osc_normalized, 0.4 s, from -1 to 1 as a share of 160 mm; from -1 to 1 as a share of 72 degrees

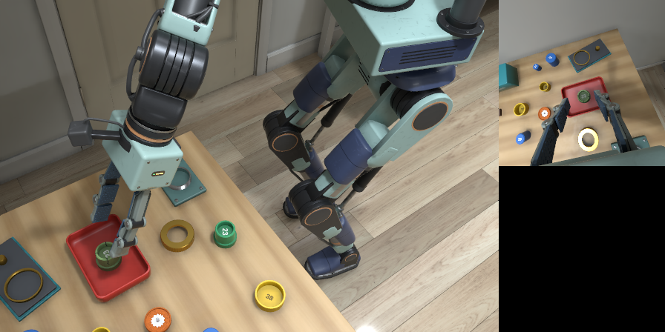R 616 393 92, 41 13 -90, 31 -95 0, 58. Base. Camera 553 811 722, -20 -60 -78, -96 26 5

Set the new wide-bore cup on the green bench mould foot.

[-0.515, 0.001, 0.112, 0.000, 0.009, 0.069, 0.16, 0.000, 0.000, 0.000]
